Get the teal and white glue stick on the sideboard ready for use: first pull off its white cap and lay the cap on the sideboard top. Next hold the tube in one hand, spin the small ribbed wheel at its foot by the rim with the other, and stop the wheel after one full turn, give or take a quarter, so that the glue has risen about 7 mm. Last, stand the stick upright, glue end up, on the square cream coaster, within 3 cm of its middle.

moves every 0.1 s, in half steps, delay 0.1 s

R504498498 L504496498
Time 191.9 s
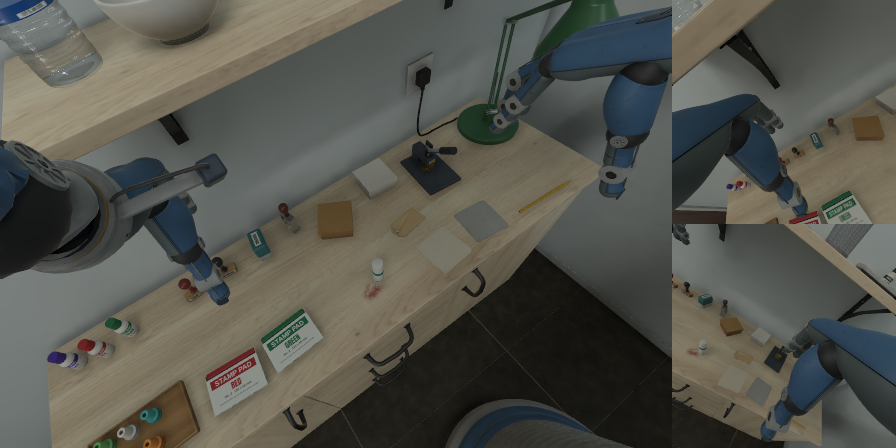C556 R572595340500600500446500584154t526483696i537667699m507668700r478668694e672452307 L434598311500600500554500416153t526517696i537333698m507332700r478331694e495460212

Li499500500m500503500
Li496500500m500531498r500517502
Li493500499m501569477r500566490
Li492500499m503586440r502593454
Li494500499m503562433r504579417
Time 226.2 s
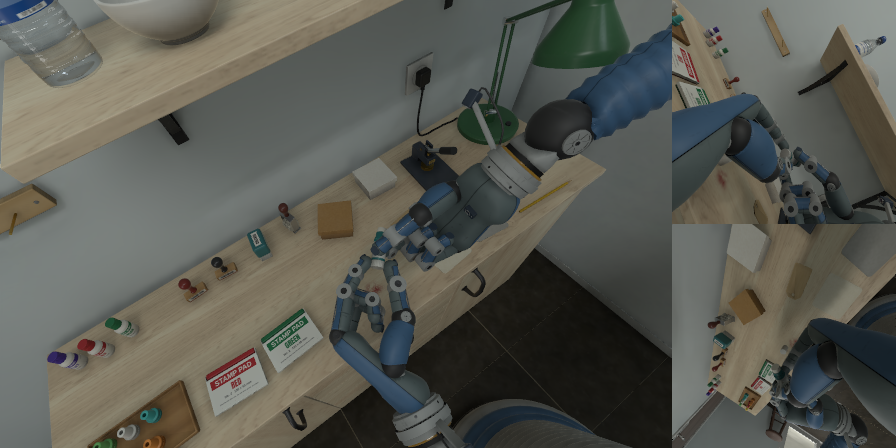C556 R506627319412511454504598517006t527552698i529595700m511572601r481569590e660533351 L502629310521483596598500479004t524447697i532403700m512429612r481434599e456601171

Li504510498
Lt498490498
Li502509497
Lt498500500i502500500
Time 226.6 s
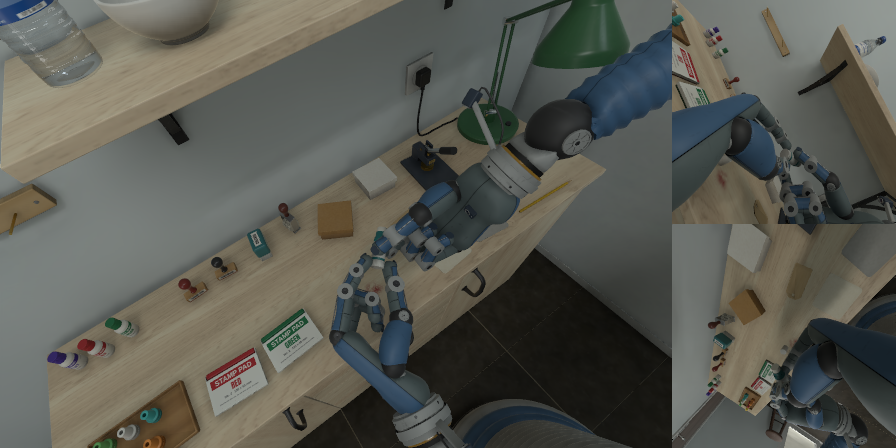C556 R506627319412512454504598517006t527552698i529595700m511572601r481569590e660533351 L502629309521483596598500479001t517445698i537405700m512429613r481434600e456601171

Lt498503500i503497500
Lt498504500i502496500
Lt501504500i499496500
Lt505504500i494496500
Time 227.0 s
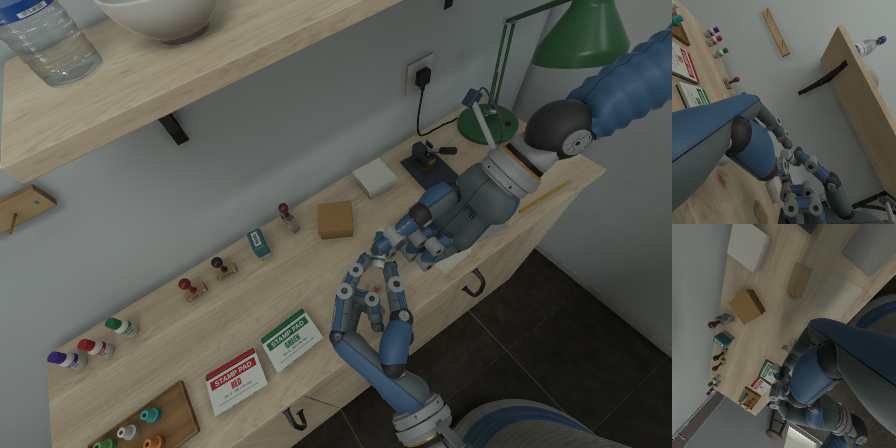C556 R506627319412511454504598517006t527552698i529595700m511572601r481569590e660533351 L502629310521483596598500479004t515447698i541403700m512429613r481434600e456601171

Lt510504500i491496500
Lt510503500i491497500
Lt507499499i495501499
Lt503494499i498507499
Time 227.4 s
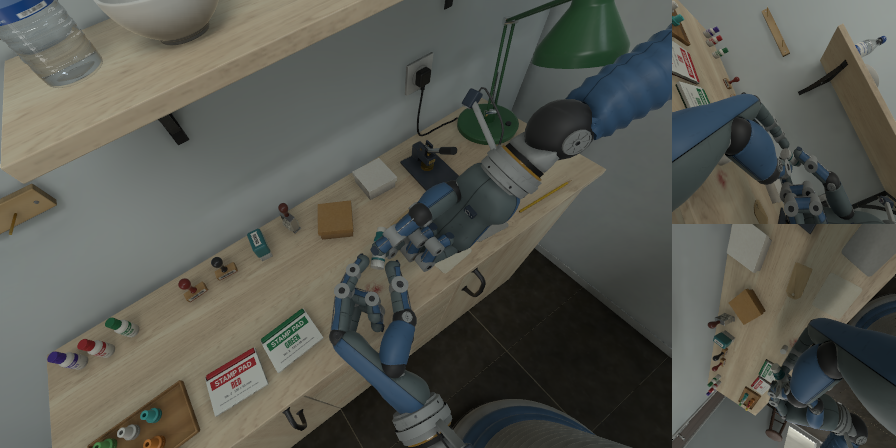C556 R506627319412511454504598517006t527552698i529595700m511572601r481569590e660533351 L502629310521483596598500479011t524451698i532398700m512429613r481434600e456601171

Lt502490498i500511498
Lt499490499i501510499
hold
hold
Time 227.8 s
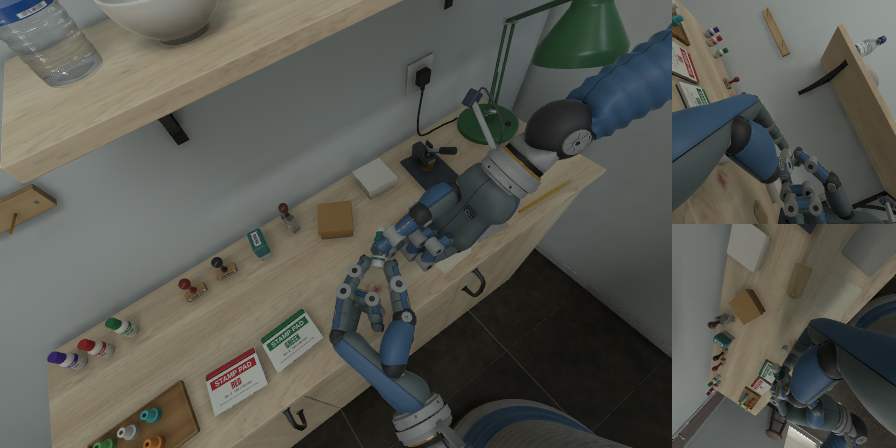C556 R506627319412511454504598517006t527552698i529595700m511572601r481569590e660533351 L502629310521483596598500479005t526447697i530402700m512429613r481434600e456601171

hold
Lt500492498
Li502508497
Lt500492498
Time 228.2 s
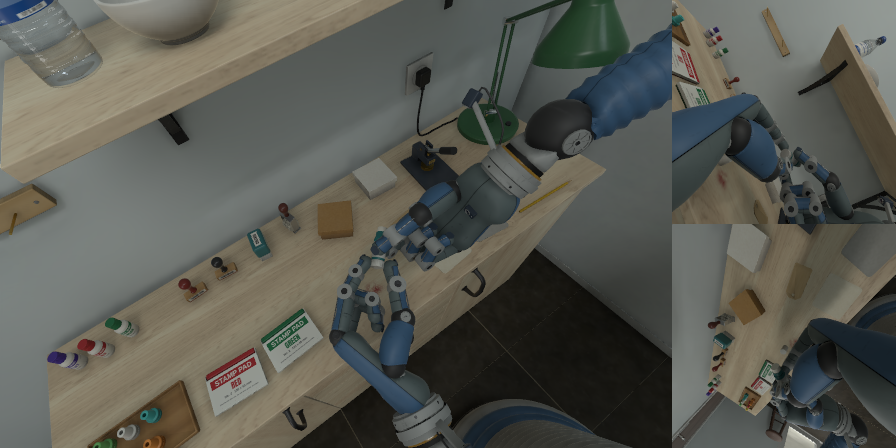C556 R507627319412511454504598517006t527552698i529595700m511572601r481569590e660533351 L502629309521483596598500479005t524447698i530403700m512429613r481434600e456601171

hold
Lt500492498
Lt502492498
Lt502496499i501503499
